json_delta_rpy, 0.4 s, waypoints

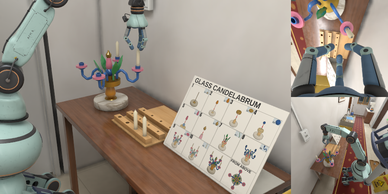R 489 -196 323, -1 1 -100, 84 -54 -2, 31, tips 0 -23 147, 21 11 146, -21 12 147. Base. Camera -507 -1267 669, 65 66 -38, 71 -70 -1

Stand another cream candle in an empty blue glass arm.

{"arm": {"position": {"x": -89.3, "y": -85.9, "z": -84.3}, "rotation": {"roll": -0.7, "pitch": 0.0, "yaw": -19.4}, "thumb": {"thumb_x": 0.0, "thumb_y": -1.0, "thumb_z": 0.0}, "index": {"index_x": 0.1, "index_y": 0.8, "index_z": -0.1}, "middle": {"middle_x": -0.1, "middle_y": 0.1, "middle_z": 0.0}}, "base": {"forward": 0.2, "left": -0.1, "turn_left": 0.0}}
